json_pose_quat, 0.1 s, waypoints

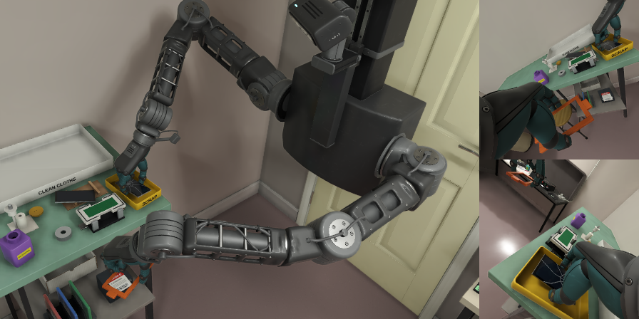R 462 -363 18, 0 -1 -100, 100 6 0, 24, tips 15 20 124, 16 73 125, 6 45 63, -10 43 56. L 669 -85 77, 0 0 -100, -31 95 0, 54, tips 15 -11 124, 23 -80 125, 6 -80 125, -10 -43 56. Base. Camera 1001 468 907, -61 -50 -62, -69 72 9
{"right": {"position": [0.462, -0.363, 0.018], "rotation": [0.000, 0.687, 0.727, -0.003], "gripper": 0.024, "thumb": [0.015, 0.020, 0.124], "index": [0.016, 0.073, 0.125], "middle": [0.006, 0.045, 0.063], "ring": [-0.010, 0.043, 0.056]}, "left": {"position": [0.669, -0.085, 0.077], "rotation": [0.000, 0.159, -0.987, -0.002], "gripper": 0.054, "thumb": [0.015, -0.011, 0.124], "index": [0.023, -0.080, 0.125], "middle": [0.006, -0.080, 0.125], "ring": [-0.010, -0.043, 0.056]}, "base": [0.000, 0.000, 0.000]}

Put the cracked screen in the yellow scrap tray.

{"right": {"position": [0.461, -0.364, 0.016], "rotation": [-0.025, 0.686, 0.727, 0.022], "gripper": 0.008, "thumb": [0.016, 0.037, 0.121], "index": [0.017, 0.059, 0.122]}, "left": {"position": [0.669, -0.086, 0.076], "rotation": [0.001, 0.163, -0.987, -0.002], "gripper": 0.039, "thumb": [0.017, -0.039, 0.119], "index": [0.023, -0.067, 0.123], "middle": [0.006, -0.066, 0.122]}}
